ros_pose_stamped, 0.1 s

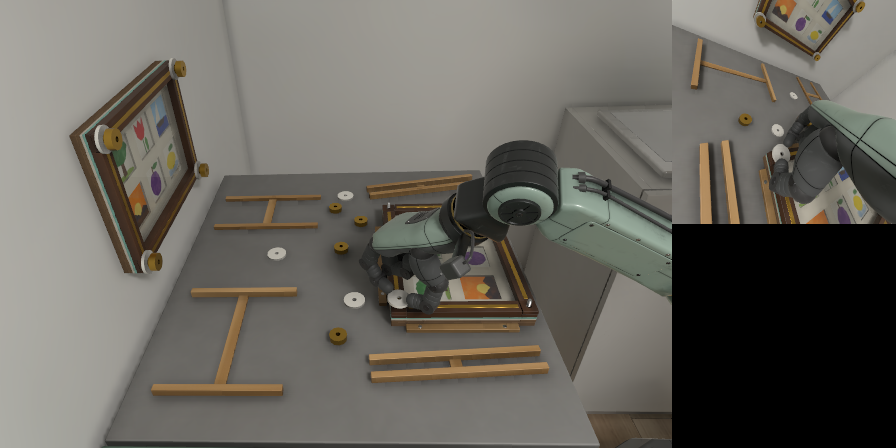R 628 238 823, 2 0 -100, 99 -15 2, 13, tips 23 33 129, 24 77 131, 8 54 76, -14 52 67. Base. Camera 416 686 1306, 47 -66 -58, -83 -55 -4
pose: {position: {x: 0.6285, y: 0.2379, z: 0.8226}, orientation: {x: 0.757, y: 0.653, z: 0.006, w: 0.007}}
gripper: {position: 0.0130}
thumb: {thumb_x: 0.0226, thumb_y: 0.0334, thumb_z: 0.1292}
index: {index_x: 0.0240, index_y: 0.0769, index_z: 0.1307}
middle: {middle_x: 0.0082, middle_y: 0.0541, middle_z: 0.0759}
ring: {ring_x: -0.0135, ring_y: 0.0516, ring_z: 0.0675}
base: {forward: 0.0000, left: 0.0000, turn_left: 0.000}

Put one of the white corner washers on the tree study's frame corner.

pose: {position: {x: 0.6285, y: 0.2380, z: 0.8195}, orientation: {x: 0.757, y: 0.653, z: 0.006, w: 0.007}}
gripper: {position: 0.0000}
thumb: {thumb_x: 0.0225, thumb_y: 0.0375, thumb_z: 0.1270}
index: {index_x: 0.0249, index_y: 0.0711, index_z: 0.1279}
middle: {middle_x: 0.0081, middle_y: 0.0543, middle_z: 0.0765}
ring: {ring_x: -0.0135, ring_y: 0.0517, ring_z: 0.0681}
base: {forward: -0.0001, left: 0.0000, turn_left: 0.000}
